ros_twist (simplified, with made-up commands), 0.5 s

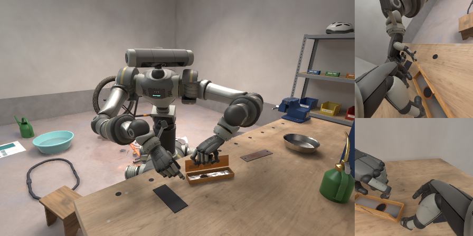R 735 185 45, -22 63 -75, 94 34 0, 31, tips 13 9 105, 13 69 105, 5 37 62, -9 34 55, -18 33 50. L 697 270 53, 9 4 -99, -40 92 0, 26, tips 13 -13 91, 13 -66 91, 5 -37 63, -8 -33 55, -18 -32 50. Camera 1308 238 444, -93 -11 -34, -12 99 2

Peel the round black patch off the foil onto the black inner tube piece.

right_twist: {linear: {x: 0.000, y: 0.002, z: 0.001}, angular: {x: 0.00, y: 0.00, z: 0.00}}
right_gripper: {position: 0.021}
right_thumb: {thumb_x: -0.001, thumb_y: 0.010, thumb_z: 0.000}
right_index: {index_x: -0.001, index_y: -0.017, index_z: 0.000}
right_middle: {middle_x: 0.000, middle_y: 0.000, middle_z: 0.000}
right_ring: {ring_x: 0.000, ring_y: 0.000, ring_z: 0.000}
right_little: {little_x: 0.000, little_y: 0.000, little_z: 0.000}
left_twist: {linear: {x: 0.001, y: 0.002, z: -0.065}, angular: {x: 0.01, y: 0.00, z: 0.00}}
left_gripper: {position: 0.026}
left_thumb: {thumb_x: 0.000, thumb_y: 0.000, thumb_z: 0.000}
left_index: {index_x: 0.000, index_y: 0.000, index_z: 0.000}
left_middle: {middle_x: 0.000, middle_y: 0.000, middle_z: 0.000}
left_ring: {ring_x: 0.000, ring_y: 0.000, ring_z: 0.000}
left_little: {little_x: 0.000, little_y: 0.000, little_z: 0.000}
